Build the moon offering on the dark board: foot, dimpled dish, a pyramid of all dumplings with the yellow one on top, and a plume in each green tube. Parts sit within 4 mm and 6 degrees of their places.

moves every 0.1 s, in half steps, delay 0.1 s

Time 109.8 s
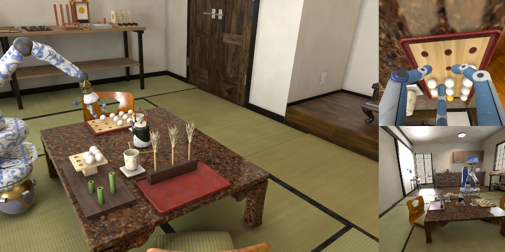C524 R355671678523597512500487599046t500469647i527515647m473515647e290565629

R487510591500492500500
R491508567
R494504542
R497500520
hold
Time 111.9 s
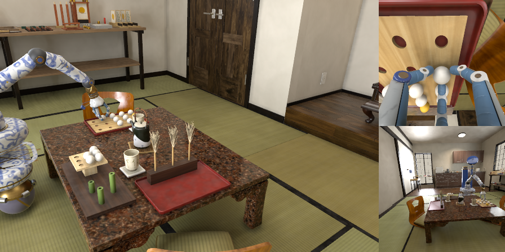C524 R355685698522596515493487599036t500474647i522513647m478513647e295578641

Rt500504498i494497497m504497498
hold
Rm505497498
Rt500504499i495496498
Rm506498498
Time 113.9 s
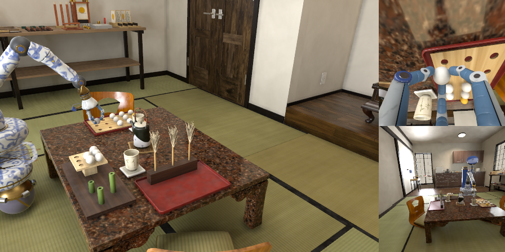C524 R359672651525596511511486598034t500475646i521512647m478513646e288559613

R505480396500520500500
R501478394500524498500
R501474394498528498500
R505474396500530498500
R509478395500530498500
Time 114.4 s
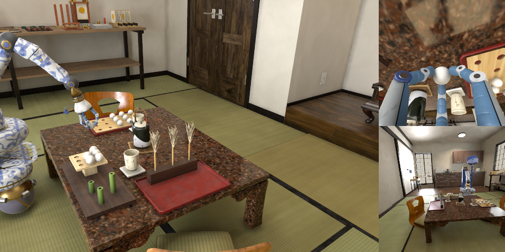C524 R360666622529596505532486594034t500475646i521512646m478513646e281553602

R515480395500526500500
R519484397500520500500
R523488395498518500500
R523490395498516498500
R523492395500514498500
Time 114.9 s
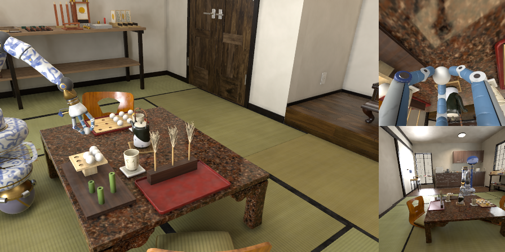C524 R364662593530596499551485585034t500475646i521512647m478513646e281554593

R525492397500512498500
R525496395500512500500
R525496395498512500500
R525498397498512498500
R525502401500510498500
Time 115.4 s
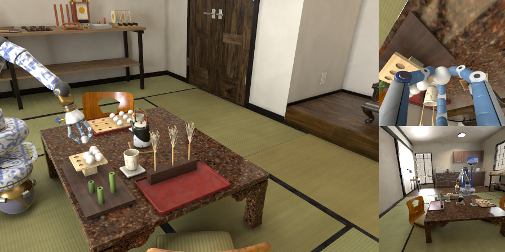C524 R371660564530595495561485578034t500475646i521512646m478513646e285559581

R522510419500508498500
R517516445
R513518473
R510520491t500503499i496497499m504498499
R506514498t500501500i499499500m501499500
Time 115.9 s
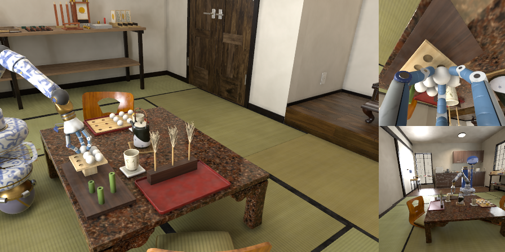C524 R376664548530595494564484575034t500475646i521512647m478513646e289566574

R502506500500502500500t500499500i501500500m499500500
Rt500499500i501501500m499501500
Rt500498500i501501500m498501500
Ri501501500
Ri502501500
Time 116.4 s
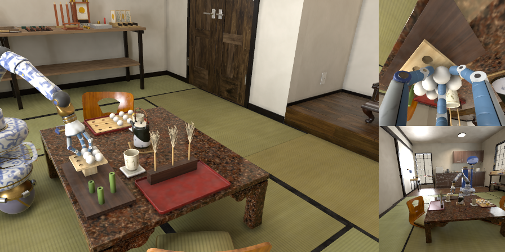C524 R376665548530595494565484575038t500473647i523513647m477514647e290566574

R498496500t500498500i503501500m498501500
R496486500t500497500i503502500m497502500
R492472506
R489462529500496500500
R489460553500494500500
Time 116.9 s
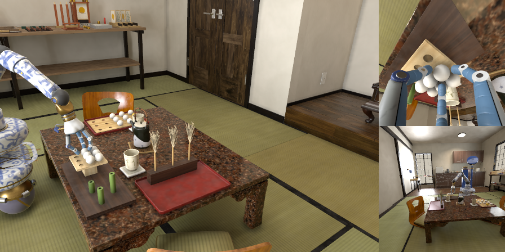C524 R375661549530595494564484575045t500469647i526515647m473515647e287563576

R494468580500490500500
R499480598500486502500
R502488608500484502500
R504494612500484502500
R506500612500486502500
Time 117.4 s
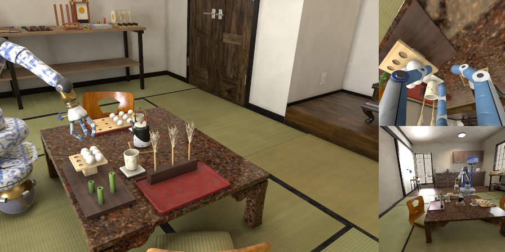C524 R374655573531595497555485582046t500469647i527515647m473516647e284557587

R506504610500486502500
R508508608500484500500
R508512610500482500500
R510516610500482502500
R512518608500480502500
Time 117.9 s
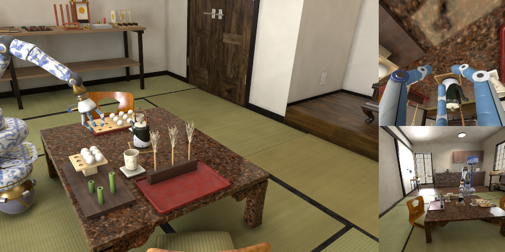C524 R376657604530596501542486589046t500469647i527515647m473516647e288558598

R514522607500476502500
R513526605502474502500
R513528603502474502500
R515528605500472500500
R515526605500472500500
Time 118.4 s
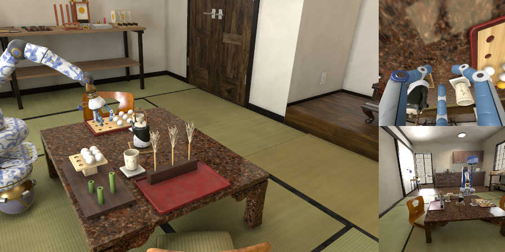C524 R380664633526596507521487597046t500469647i527515647m473516647e296566608

R513524605500472502500
R513522605500476500500
R513520605502478500500
R511518604502482500500
R511518596500488500500
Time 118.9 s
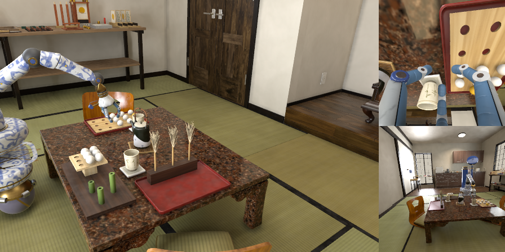C524 R383670662522597513498487599046t500469647i527515647m473516647e304579620

R508514570500494500500
R506510544
R503504520502498498500
hold
R500498500
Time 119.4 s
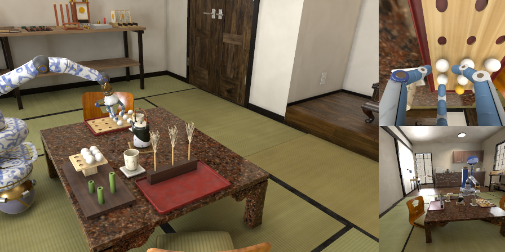C524 R385673676522597514493487599046t500469647i527515647m473516647e306585627

hold
R500502500t500502500i499499500m502499500
R504512502t500504499i495497498m504497499
R506524504t500501500i499499500m502499500
R508538508
R512546509
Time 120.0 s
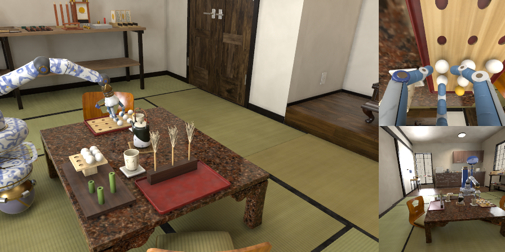C524 R386676677522596514493487599040t500471646i524514646m476514646e308589628

R510542507
R506530504
R504516502
hold
hold
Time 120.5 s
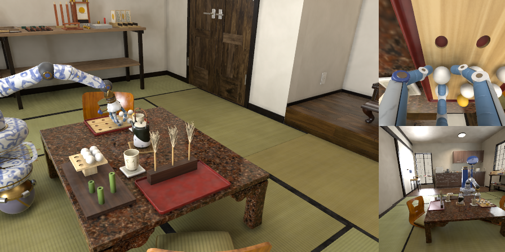C524 R388685678522596514493487599042t500471647i525514647m475514647e310595629

Rt500503500i497498500m502498500
Rt500505500i495497500m504497500
Rt500505500i495497500
Rt500502500i498499499m502499500
Rt500503498i495497497m504498498
Rt500504498i493496497m506497497
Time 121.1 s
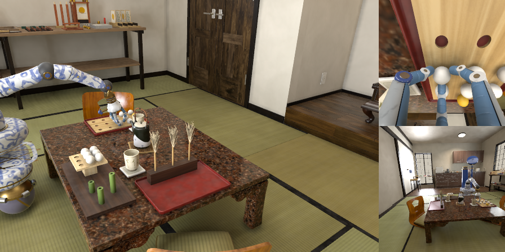C524 R388685678522596514493487599035t500474647i522513647m478513647e310595629

Ri494497498
Rm505498498
hold
Rt500502499i496498498m503499499
hold
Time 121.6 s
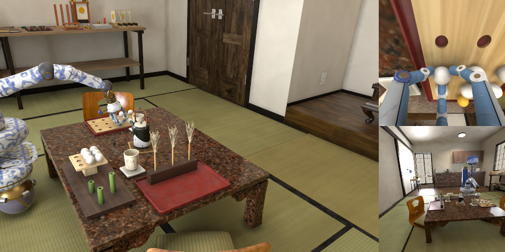C524 R388685678522596514493487599034t500475646i522512647m478512646e310595629

R500496500m503498499
R498486500i496498499
R498476494
R497470476500502500500
R494468454500504500500
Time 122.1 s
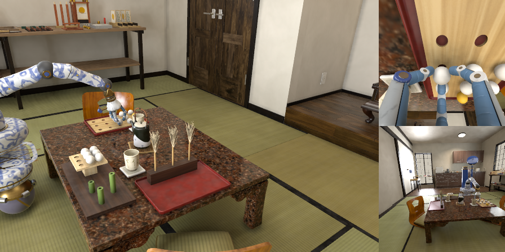C524 R387681676522596514494487599035t500474646i522512647m478512646e309591628

R492466428500508500500
R491466410500510500500
R491466400500510500500
R489468398500510502500
R491470398500510502500
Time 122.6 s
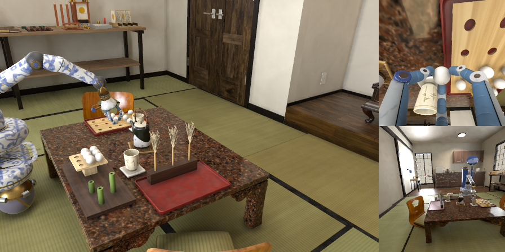C524 R385672652524596513502486599035t500474646i522512647m478512646e304576614

R491472398500510500500t500504499i495497498
R491474396500512500500m504498498
R491474396498512500500i495496498m505498498
R491474398498510500500
R491474398500512500500
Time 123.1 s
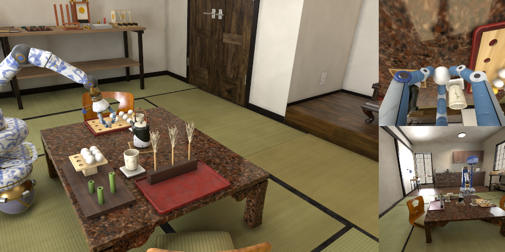C524 R383665627526596510511486598034t500475646i522512646m478512646e298568602

R491474396500514500500
R491476400500514500500
R491474398500516500500
R489474396500518500500
R489474398500518500500
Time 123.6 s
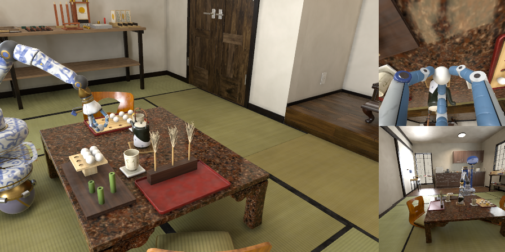C524 R380658596528596507526486595034t500475646i522512646m478512646e290561588

R489474398498520500500
R487474399500524498500
R487476401500524498500i494497498m504497499
R489478396500522498500
R489484396500520500500
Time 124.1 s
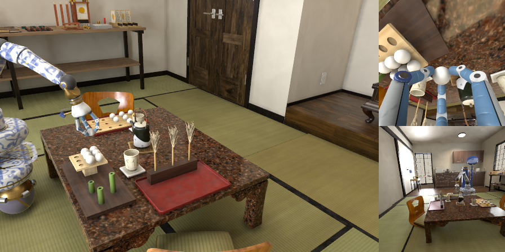C524 R376651568530595501545485588034t500474646i521512646m478512646e284559580

R491490394498520500500
R493496396498520498500
R495504396500518498500
R499514396500516498500
R507530404500514498500
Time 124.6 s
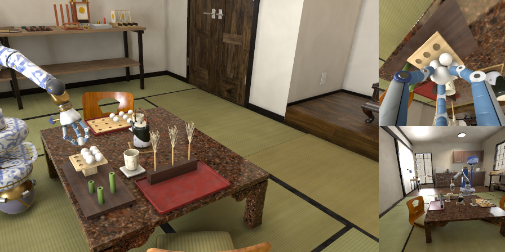C524 R375651539530595496559484579034t500474646i521512646m478512646e285564571

R512544413500512500500
R513552443498508500500
R515552471
R513540489498502498500
R510526495t500503499i497498499m504498499
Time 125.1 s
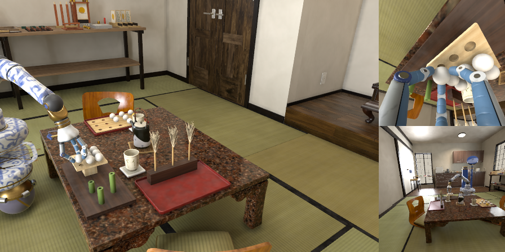C524 R378664526530595494564485575034t500474646i521512646m478512646e291575563

R504512500t500501500i499499500m501499500
R502506502t500499500i501500500m499500500
Rt500499500i501501500m499501500
R500500500t500498500i502501500m498501500
Rt500498500
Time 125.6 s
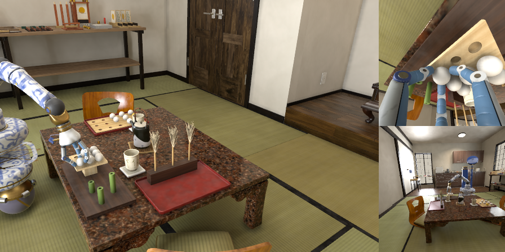C524 R379666525530595493564485575038t500473646i523513647m476513647e292576563

Rt500499500
hold
R500498500t500498500i503502500m498502500
R496486502
R490470507t500498500m498502500
R483452527500496500500
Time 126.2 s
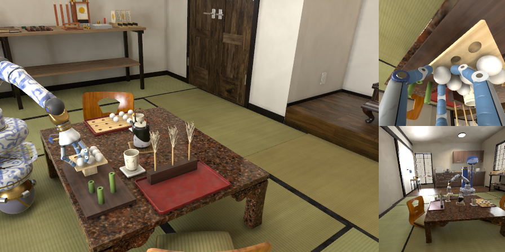C524 R378664526531595493564485575044t500470646i526515647m474515647e291574564

R479442553500492502500
R480450579500488502500
R485466597502484502500
R487478607502484502500
R490488611500484502500
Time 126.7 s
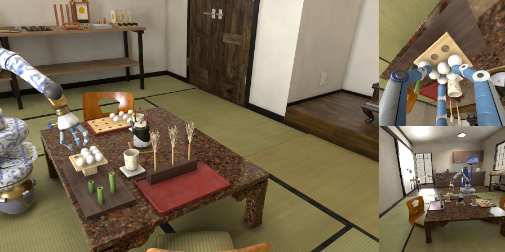C524 R373652545531595497557485581046t500469646i527515647m473515647e283561574

R494494612500484502500e486474537
R496500610500484502500e492482532
R496506608500486502500
R496510612502486502500
R500512608502484502500
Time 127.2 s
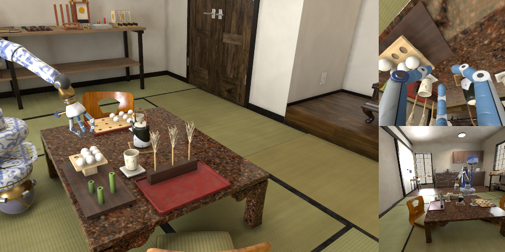C524 R372652575530596500545486588046t500469646i527515647m473515647e281555585

R500516610500484502500
R500520610500484502500
R502520608500484500500
R504522608502484500500
R504524610500484502500
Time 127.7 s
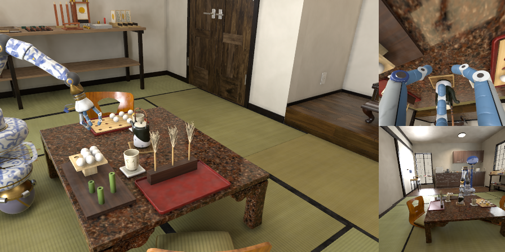C524 R372657605528596504531486594046t500469646i527515647m473515647e285556595

R504524610500484502500
R504524608500484500500
R504522608502482500500
R504522608502482500500
R506520610500484500500
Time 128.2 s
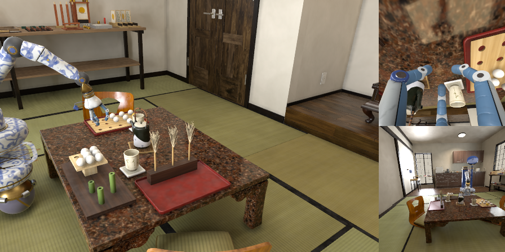C524 R373663635526596509516487598046t500469646i527515647m473515647e292562606

R506518610500484500500
R504518608500484502500
R504516610500484502500
R506516608500484500500
R506516608502486500500
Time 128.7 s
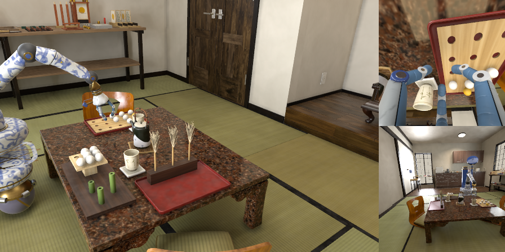C524 R374668665523597512502488599046t500469646i527515647m473515647e299572621

R505516606502490500500
R507516596502492498500
R506514572
R504510544
R503502522
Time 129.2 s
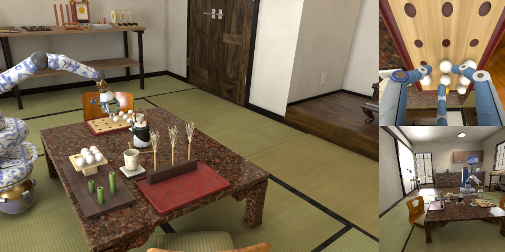C524 R375672689522597514494487599046t500469646i527515647m473515647e303584634

R502500506500500500500
hold
hold
R502510500t500502500i498499500m502499500
R504526502t500503499i495497498m505497498
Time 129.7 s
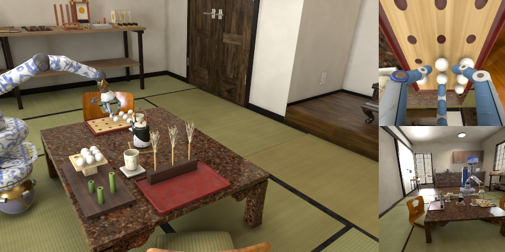C524 R376673691522597514494487599046t500469646i527515647m473515647e303585634

R506540506t500501500i499499500m502499500
R508546508
R508542506m499501501
R506532504
R504516502
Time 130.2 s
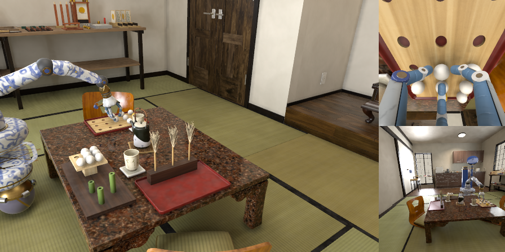C524 R378683692522597514494487599042t500471646i525514647m475514647e306592637

hold
R500498500
Rt500502500i497499500m503498500
Rt500505500i495498500m505497500
Ri495497500
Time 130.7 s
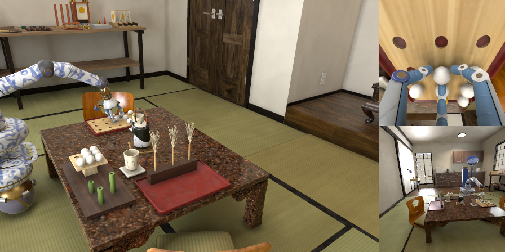C524 R378685692522597514494487599039t500472646i524514647m476514647e306593637

Rt500505500i496498500m501500500
Rt500502499i497498498m504498498
Rt500503498i495497497m507496497
Rt500502499m506496498
Rm505497498
